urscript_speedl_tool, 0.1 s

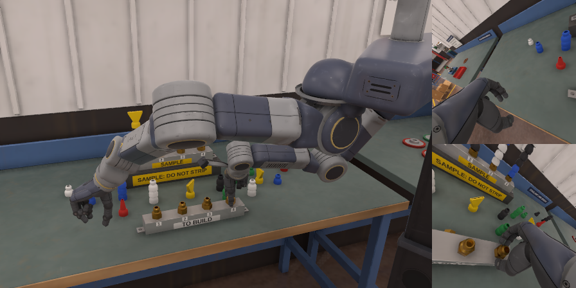R 61 646 1058, 0 100 2, 1 -2 100, 34, tips 14 21 125, 25 70 125, 6 70 126, -10 42 57, -22 41 52. L -289 563 810, 0 100 0, 93 0 -38, 38, tips 15 -20 124, 23 -74 125, 6 -73 125, -10 -40 66, -21 -39 60. Base. Camera 1555, 1 40 92, 100 -2 0

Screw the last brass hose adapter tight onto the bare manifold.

speedl(in_tool([-0.003, 0.004, 0.001, 0.00, 0.03, -1.81]), a=5) # right
rq_move(145) # right
set_thumb([0.005, 0.011, 0.000]) # right
set_index([0.000, 0.000, 0.000]) # right
set_middle([0.000, 0.000, 0.000]) # right
set_ring([0.001, -0.004, 0.017]) # right
set_little([0.004, -0.004, 0.019]) # right
speedl(in_tool([0.000, 0.000, 0.000, 0.00, 0.00, 0.00]), a=5) # left
rq_move(152) # left
set_thumb([0.000, 0.000, 0.000]) # left
set_index([0.000, 0.000, 0.000]) # left
set_middle([0.000, 0.000, 0.000]) # left
set_ring([0.000, 0.000, 0.000]) # left
set_little([0.000, 0.000, 0.000]) # left
set_base([0.000, 0.000, 0.00])
